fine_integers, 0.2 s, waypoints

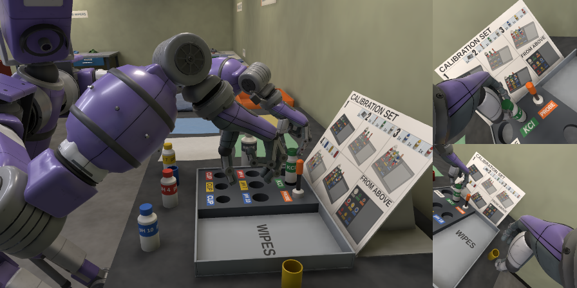R 562 -324 233, 0 0 -100, 99 17 0, 44, tips 15 17 124, 24 76 125, 6 76 125, -10 40 66. L 726 14 137, 1 -1 -100, -99 17 -1, 20, tips 15 -29 125, 24 -64 126, 6 -63 125, -10 -43 56. Base. Camera 493 -816 480, 3 93 -36, 100 -4 -3
56152,-32373,23321,20222,24041,-19,4361,1480,1723,12413,2401,7558,12497,636,7609,12547,-1028,3980,6559,72622,1369,13677,20247,-24005,161,1959,1503,-2875,12451,2390,-6382,12581,565,-6286,12504,-1015,-4350,5551,0,0,0

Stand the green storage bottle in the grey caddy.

56146,-32353,23333,20221,24039,-22,4349,1486,1704,12412,2397,7546,12493,631,7657,12543,-1028,3979,6568,72596,1377,13169,20196,-23952,281,459,1788,-4801,11869,2216,-5300,12281,551,-5534,12211,-1014,-4357,5553,9,1,0
